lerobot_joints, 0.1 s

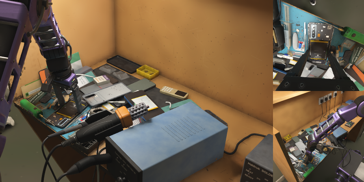R joints -32 49 11 89 -21 33 40, 502 369 805, 20 8 -98, -26 97 2, 62. Torso joints 79. Camera -68 -455 1493, 62 57 -54, 68 -73 1
{"j1.pos": -31.7, "j2.pos": 48.7, "j3.pos": 10.5, "j4.pos": 88.6, "j5.pos": -21.4, "j6.pos": 33.2, "j7.pos": 39.9, "grip.pos": 77, "t1.pos": 78.9}

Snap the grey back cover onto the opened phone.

{"j1.pos": -31.6, "j2.pos": 48.0, "j3.pos": 10.7, "j4.pos": 88.6, "j5.pos": -21.2, "j6.pos": 33.7, "j7.pos": 39.7, "grip.pos": 88, "t1.pos": 79.0}
